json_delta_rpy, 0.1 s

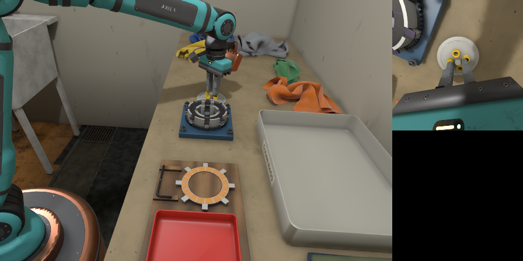R 780 136 42, 0 0 -100, -35 94 0, 21. Camera 421 -573 460, 31 73 -61, 93 -37 4

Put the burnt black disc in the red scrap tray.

{"arm": {"position": {"x": -2.3, "y": -3.3, "z": 17.7}, "rotation": {"roll": 0.0, "pitch": 0.0, "yaw": 6.2}}}
